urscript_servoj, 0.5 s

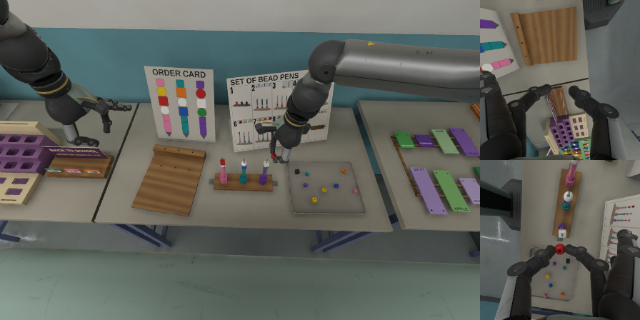R joints 91 34 -100 107 -71 5 148, 480 -92 214, -6 19 -98, 97 24 -1, 13, tips 0 -16 145, 23 91 138, 0 15 146, -23 90 138. L joints 131 66 -127 117 -84 15 119, 446 378 333, 0 -1 -100, -95 30 0, 27, tips 0 23 144, 23 -100 131, 0 -22 146, -23 -102 129. Torso joints 852. Base. Head 2 59. Camera 124 5 763, 52 2 -86, 4 -100 0
servoj([1.5906, 0.5997, -1.7473, 1.8633, -1.2391, 0.0814, 2.5912]) # right
rq_move(228) # right
set_thumb([0.000, -0.016, 0.145]) # right
set_index([0.023, 0.091, 0.138]) # right
set_middle([0.000, 0.015, 0.146]) # right
set_ring([-0.023, 0.090, 0.138]) # right
servoj([2.2942, 1.1436, -2.2157, 2.0394, -1.4622, 0.2623, 2.0854]) # left
rq_move(200) # left
set_thumb([0.000, 0.023, 0.144]) # left
set_index([0.023, -0.100, 0.131]) # left
set_middle([0.000, -0.022, 0.146]) # left
set_ring([-0.023, -0.102, 0.129]) # left
set_torso([0.852])
set_base([0.000, 0.000, 0.0000])
set_head([0.0351, 1.0233])

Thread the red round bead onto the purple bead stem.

servoj([1.5849, 0.5918, -1.7462, 1.8566, -1.2370, 0.0736, 2.6064]) # right
rq_move(255) # right
set_thumb([0.000, -0.013, 0.144]) # right
set_middle([0.000, 0.010, 0.145]) # right
set_ring([-0.023, 0.091, 0.138]) # right
set_index([0.023, -0.103, 0.129]) # left
set_base([0.000, 0.000, 0.0007])
